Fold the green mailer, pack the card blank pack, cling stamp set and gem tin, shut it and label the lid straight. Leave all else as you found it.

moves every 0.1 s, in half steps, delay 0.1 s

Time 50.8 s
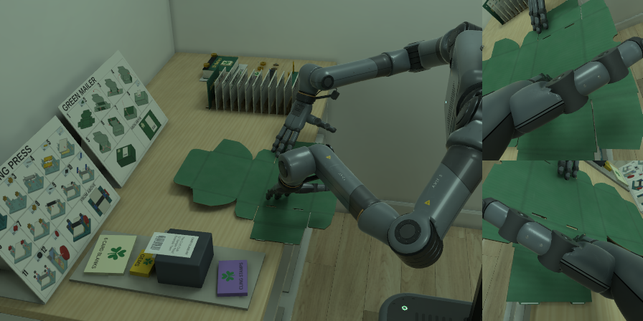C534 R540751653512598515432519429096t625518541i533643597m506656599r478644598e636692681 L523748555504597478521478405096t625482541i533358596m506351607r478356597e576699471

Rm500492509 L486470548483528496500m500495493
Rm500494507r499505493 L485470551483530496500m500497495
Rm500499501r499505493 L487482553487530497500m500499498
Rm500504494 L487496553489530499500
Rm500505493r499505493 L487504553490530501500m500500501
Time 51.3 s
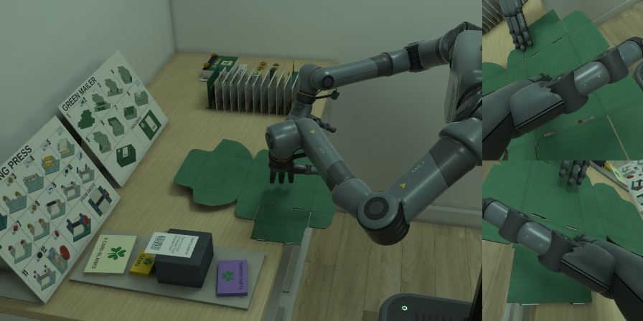C534 R540751654512598515432519429096t625518541i533643597m506656597r478645596e636692681 L521742567499594467497467406096t625482541i533358596m506347601r478356597e565696483

Rm500505492r499505493 L489506549493528501500
Rm500504493r499505493 L492516525496516501500
Ri500497504m500501499r499504493 L494524499
Ri499494507m500498504 L496528485
Ri499492510m500494509r500500499 L496530483
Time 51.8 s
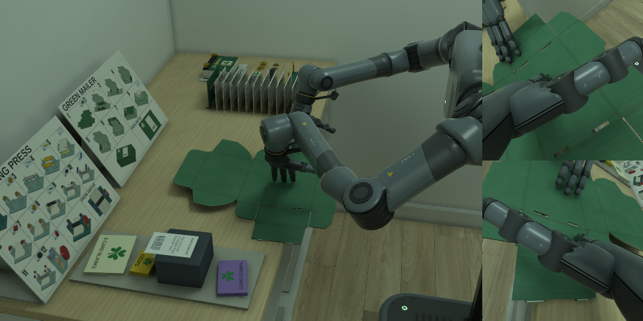C534 R541752655514598515431521430096t625518541i534645593m506662589r477651588e635692681 L519745573493592463483462409096t625482541i533358596m506346600r478356597e560695494

Ri499489511m500490514r500498503 L497534484499500498500m500503504
R500508503503500495500i499491509m500490514r500497504 L497536487m500508509
R501502502502498499500i500497503 L497532490m500511513
R504492502501496502500i500499500m500494507r500500501 Li500499500m500513515
R508482509503496497500i500503496m500497504 Li500501502r500501502
